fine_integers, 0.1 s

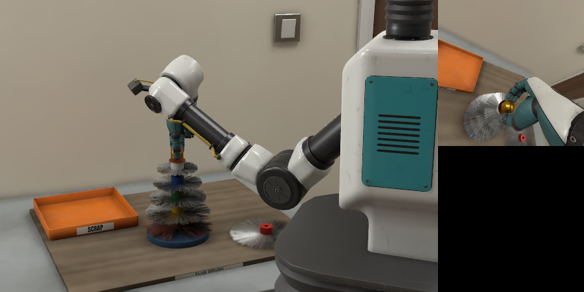R 538 -396 985, 1 1 -100, 39 -92 0, 31, tips 15 24 124, 24 70 125, 6 70 125, -10 41 64, -22 39 58. Base. Camera -97 1001 1468, 34 -89 -29, -93 -36 0
53754,-39643,98459,-30741,-6242,-127,3135,1506,2368,12427,2361,7034,12547,580,6971,12550,-964,4096,6448,-2178,3948,5849,0,0,0

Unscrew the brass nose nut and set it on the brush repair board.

53768,-39525,98447,-31389,772,4,3159,1535,2435,12428,2355,7003,12531,576,6902,12544,-964,3996,6547,-2084,3955,5929,0,2,-2
